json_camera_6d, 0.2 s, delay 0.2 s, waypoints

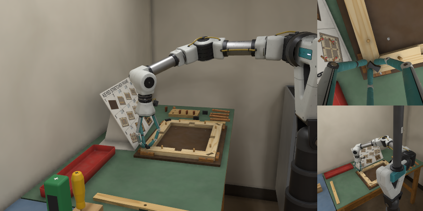R -58 172 1279, 0 94 33, 46 29 -84, 19, tips 0 -15 199, 15 9 199, -13 8 199. Base. Camera 556, -2 -96 -27
{"arm": {"position": [-0.058, 0.172, 1.279], "rotation": [0.888, -0.147, 0.435, 0.459, 0.295, -0.838], "gripper": 0.019, "thumb": [0.000, -0.015, 0.199], "index": [0.015, 0.009, 0.199], "middle": [-0.013, 0.008, 0.199]}, "base": [0.000, 0.000, 0.000]}

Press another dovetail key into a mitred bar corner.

{"arm": {"position": [-0.052, 0.141, 1.280], "rotation": [0.888, -0.149, 0.434, 0.459, 0.297, -0.837], "gripper": 0.021, "thumb": [0.000, -0.017, 0.199], "index": [0.015, 0.009, 0.199], "middle": [-0.015, 0.009, 0.200]}, "base": [0.000, 0.000, 0.000]}
